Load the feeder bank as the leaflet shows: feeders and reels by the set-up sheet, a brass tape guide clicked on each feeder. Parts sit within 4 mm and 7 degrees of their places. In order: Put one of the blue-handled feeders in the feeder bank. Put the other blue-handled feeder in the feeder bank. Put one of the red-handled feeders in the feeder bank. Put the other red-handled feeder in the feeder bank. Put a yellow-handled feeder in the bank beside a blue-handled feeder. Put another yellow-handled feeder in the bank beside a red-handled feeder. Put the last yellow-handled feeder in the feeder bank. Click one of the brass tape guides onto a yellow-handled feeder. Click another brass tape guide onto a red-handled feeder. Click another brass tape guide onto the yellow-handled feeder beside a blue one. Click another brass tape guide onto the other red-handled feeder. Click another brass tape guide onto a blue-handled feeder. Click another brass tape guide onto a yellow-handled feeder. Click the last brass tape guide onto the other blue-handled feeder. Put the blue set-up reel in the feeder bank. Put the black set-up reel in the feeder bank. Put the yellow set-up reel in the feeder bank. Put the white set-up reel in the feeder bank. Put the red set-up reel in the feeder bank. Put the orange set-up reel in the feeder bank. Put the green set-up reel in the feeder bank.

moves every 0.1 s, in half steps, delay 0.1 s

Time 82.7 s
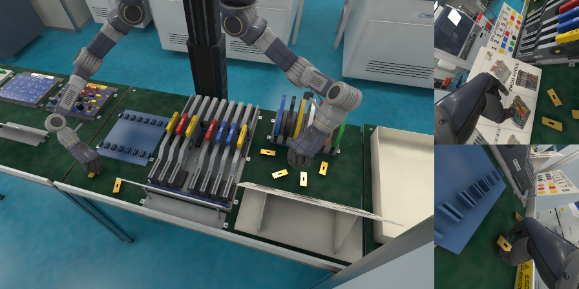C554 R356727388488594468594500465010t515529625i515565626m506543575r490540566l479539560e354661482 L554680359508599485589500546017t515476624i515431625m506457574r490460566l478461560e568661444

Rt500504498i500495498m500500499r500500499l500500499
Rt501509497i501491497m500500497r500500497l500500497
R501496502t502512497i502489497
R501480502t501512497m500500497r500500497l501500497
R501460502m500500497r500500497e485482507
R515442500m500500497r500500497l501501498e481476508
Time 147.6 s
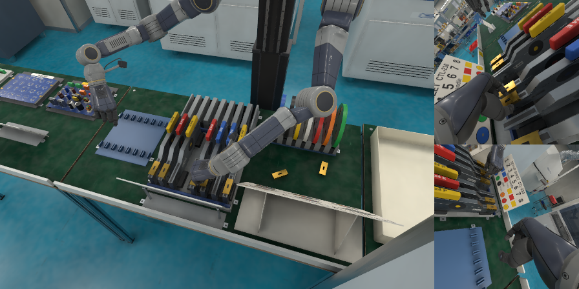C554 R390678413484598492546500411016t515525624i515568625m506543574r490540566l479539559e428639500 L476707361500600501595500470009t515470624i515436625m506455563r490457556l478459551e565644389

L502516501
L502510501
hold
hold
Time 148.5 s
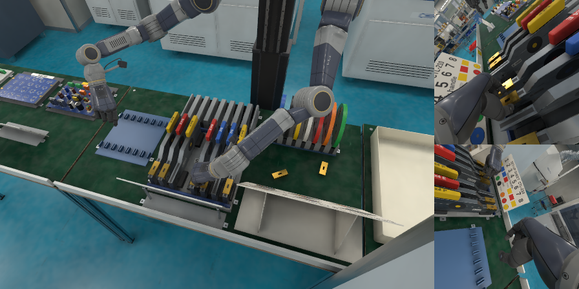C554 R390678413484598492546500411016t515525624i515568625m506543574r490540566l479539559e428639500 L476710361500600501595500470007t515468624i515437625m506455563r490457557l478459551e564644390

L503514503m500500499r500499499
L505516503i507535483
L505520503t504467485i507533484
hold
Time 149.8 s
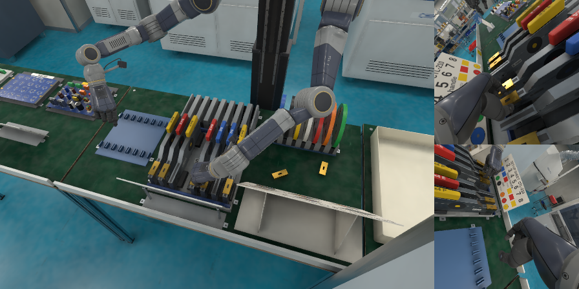C554 R390678413484598492546500411016t515525624i515568625m506543574r490540566l479539559e428639500 L476709361500600501595500469007t515469624i515437625m506455562r490457556l478459551e565644389

hold
Lt503472489
Li503529487
hold
hold
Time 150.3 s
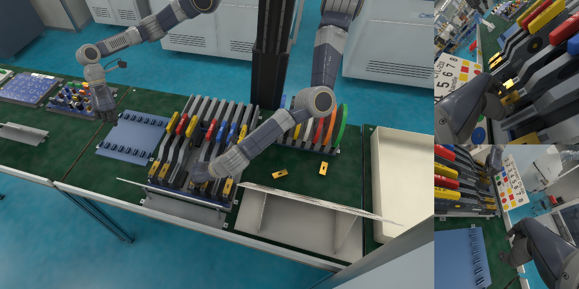C554 R390678413484598492546500411016t515525624i515568625m506543574r490540566l479539559e428639500 L476709361500600501595500470007t516469624i517437625m506455562r490457556l478459551e565644389

L503498503t501485495i502515495
L502500501t501500500i501500500
Lt501501500i501499500
L503494503t500502500i500498500
L503480503t500503500i500497500
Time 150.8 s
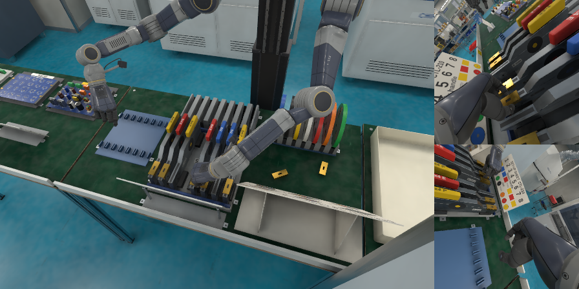C554 R390678413484598492546500411016t515525624i515568625m506543574r490540566l479539559e428639500 L476710361500600501595500470011t517471625i517435626m506455562r490457556l478459551e564644389

L505464503i500496500
L509442501t500503500i500498500m500500501r500500501
L518428503t499502500i499499500m500501505r500500503l500501504
L534434508500504500500m500502507r500502506l500501503
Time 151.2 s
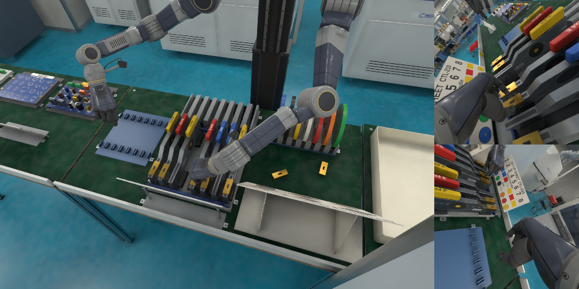C554 R390678413484598492546500411016t515525624i515568625m506543574r490540566l479539559e428639500 L476702362500600501595500470015t516474624i517432626m506455563r490457556l478459551e567643388

L552454513499510502500i498500500m500502507r500501503l501502506
L568478517494524506500m500500506r500502505e561514500
L578498516490538509500m500499504r500502504l501501504e562518506
L587512519491542511500m500500502l500500502e564528518
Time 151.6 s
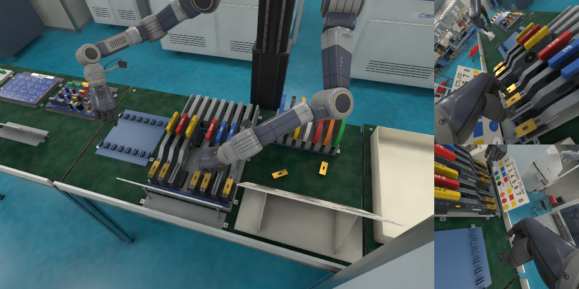C554 R390678413484598492546500411016t515525624i515568625m506543574r490540566l479539559e428638500 L486692363497600498592502461015t516475624i515431626m506457571r490459562l479461557e579645386

L596520521491540511500m500500502r500500502e570532529
L601522521491538511500e569530533
L603522523490538509500e566528536
L603524523490538509500e560524540
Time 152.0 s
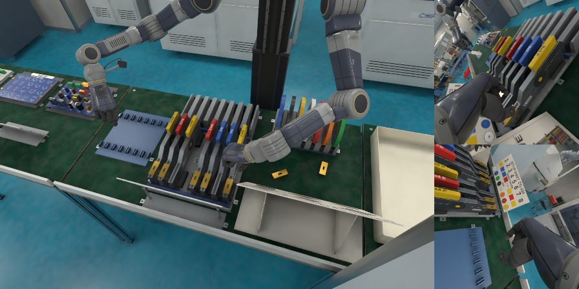C554 R390678413484598492546500411016t515525624i515568625m506543574r490540566l479539559e428638500 L505695367487599492577505436016t516475624i515431626m507457574r490460565l479461559e594652392

L603524521490538509500e557520541
L603524521490538509500e553516542
L600524519490540509500e548512542
L591526518489542512500e542508533
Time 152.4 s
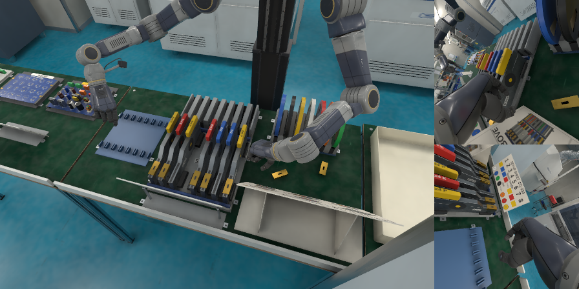C554 R390678413484598492546500411016t515525624i515568625m506543574r490540566l479539559e428638500 L527700371477597489555504417016t516475624i515431626m507457574r490460566l479461559e607657402

L582534516489542512500
L569552512494528506500
L551570509498512501500
L531570507
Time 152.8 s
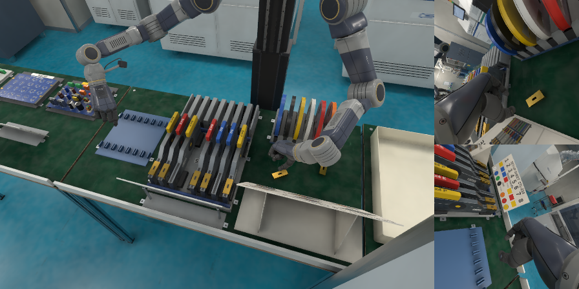C554 R391678413484598492546500411016t515525624i515568625m506543574r490540566l479539559e428639500 L544707374467594490531501405016t516475624i515431626m507457574r490460566l479461559e615659410

L514556504
L504530501
hold
L502500501
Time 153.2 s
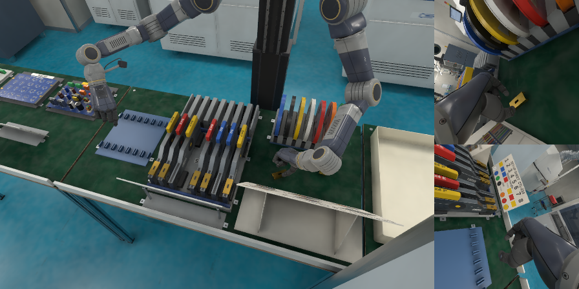C554 R390678413484598492546500411016t515525624i515568625m506543574r490540566l479539559e428639500 L548719375467594490530501405016t516475624i515431626m507457574r490460566l479461559e614661413

hold
hold
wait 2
L500512500t499501500i500499500
L500526500498500501500
